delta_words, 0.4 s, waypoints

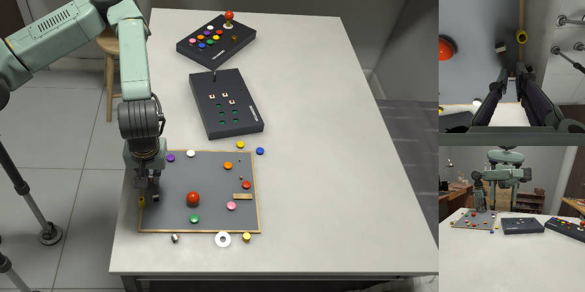R -112 753 534, 0 98 17, -100 0 3, 13. Camera 789, 5 76 65, 100 -7 0

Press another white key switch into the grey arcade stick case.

R right 26 up 25 away 28 tipnear 7 ccw 2 close 6
